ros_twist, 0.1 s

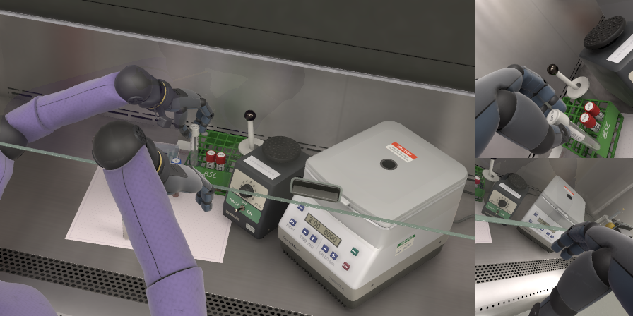R 522 11 332, 0 0 -100, 100 0 0, 83, tips 17 -11 104, 26 92 107, 7 92 107. L 755 357 180, 22 2 -98, -97 -11 -22, 13, tips 17 -24 105, 26 -53 106, 7 -53 106. Camera 82 -784 1180, 44 64 -63, 85 -53 6

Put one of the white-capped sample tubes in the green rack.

right_twist: {linear: {x: 0.000, y: 0.000, z: 0.000}, angular: {x: 0.00, y: 0.00, z: 0.00}}
right_gripper: {position: 0.083}
right_thumb: {thumb_x: 0.000, thumb_y: 0.000, thumb_z: 0.000}
right_index: {index_x: 0.000, index_y: 0.000, index_z: 0.000}
right_middle: {middle_x: 0.000, middle_y: 0.000, middle_z: 0.000}
left_twist: {linear: {x: 0.112, y: 0.047, z: -0.013}, angular: {x: 0.00, y: 0.00, z: 0.00}}
left_gripper: {position: 0.000}
left_thumb: {thumb_x: 0.000, thumb_y: 0.000, thumb_z: 0.000}
left_index: {index_x: 0.000, index_y: 0.000, index_z: 0.000}
left_middle: {middle_x: 0.000, middle_y: 0.000, middle_z: 0.000}
